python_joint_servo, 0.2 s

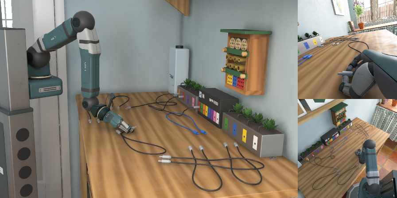R joints 75 54 127 -65 64, 232 -509 0, 68 -45 -59, -52 -85 5, 5, tips 18 32 106, 18 62 108, 7 43 69. Torso joints 649. Base. Camera -735 -1616 479, 67 71 -22, 73 -69 2
arm.servo_j([1.313, 0.949, 2.215, -1.140, 1.119])
arm.gripper.move(0.005)
arm.move_thumb(0.018, 0.032, 0.106)
arm.move_index(0.018, 0.062, 0.108)
arm.move_middle(0.007, 0.043, 0.069)
torso.move(0.649)
base.move(0.000, 0.000, 0.000)

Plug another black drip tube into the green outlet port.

arm.servo_j([1.311, 0.957, 2.208, -1.143, 1.118])
arm.gripper.move(0.008)
arm.move_thumb(0.018, 0.031, 0.106)
arm.move_index(0.018, 0.064, 0.108)
arm.move_middle(0.007, 0.043, 0.074)
